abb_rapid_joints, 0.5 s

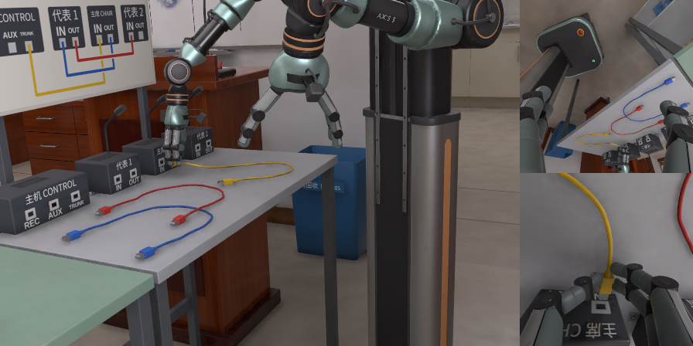R joints -34 47 76 62 -40 -63, 208 -537 821, 13 5 -99, 72 69 13, 7, tips 0 -12 144, 12 13 146, -12 12 147. L joints -14 1 120 24 -108 165, 316 156 999, -7 -36 -93, 93 -36 7, 126, tips 0 75 145, 12 -74 147, -12 -74 147. Torso joints 932. Base. Camera 853 922 1194, -51 -82 -26, -84 54 -6
T_ROB_R: MoveAbsJ [-34.4,46.5,76.0,62.2,-40.0,-62.6], vmax, fine, tool0;
T_ROB_R: g_MoveTo 7.3;
T_ROB_R: Set_thumb [0.0,-12.1,144.0];
T_ROB_R: Set_index [11.5,12.5,145.6];
T_ROB_R: Set_middle [-11.5,12.2,147.3];
T_ROB_L: MoveAbsJ [-14.4,1.2,119.6,23.6,-108.0,165.1], vmax, fine, tool0;
T_ROB_L: g_MoveTo 126.1;
T_ROB_L: Set_thumb [0.0,75.1,145.4];
T_ROB_L: Set_index [11.5,-74.1,146.5];
T_ROB_L: Set_middle [-11.5,-74.1,146.5];
Set_torso [931.8];
Set_base [0.0,0.0,0.0];

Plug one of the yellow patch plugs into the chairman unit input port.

T_ROB_R: MoveAbsJ [-33.4,46.7,74.2,64.7,-40.1,-65.7], vmax, fine, tool0;
T_ROB_R: g_MoveTo 0.0;
T_ROB_R: Set_thumb [0.0,16.1,127.3];
T_ROB_R: Set_index [11.5,-9.5,135.1];
T_ROB_R: Set_middle [-11.5,-14.7,133.8];
Set_base [0.1,-0.2,0.0];
